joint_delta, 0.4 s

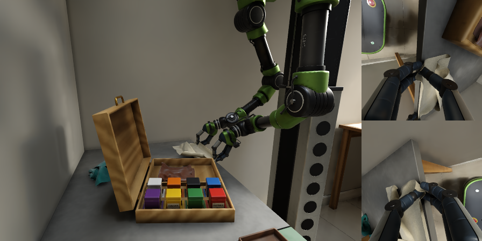R joints -12 -37 94 -130 -24 -56, 326 -253 14, 53 -22 -81, -84 -7 -53, 0, tips 0 -5 146, 12 5 147, -12 6 147. L joints -84 -12 82 -71 -83 -64, 282 -38 14, 51 -2 -86, 85 18 50, 0, tips 0 3 146, 12 -8 147, -12 -6 147. Torso joints 758. Base. Camera 530 827 399, -8 -97 -22, -100 9 0

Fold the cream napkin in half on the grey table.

R472488541635492374500t500507497i500493497m500493497 L508481550509510473500t500482490i500515493m500513494 B500500500
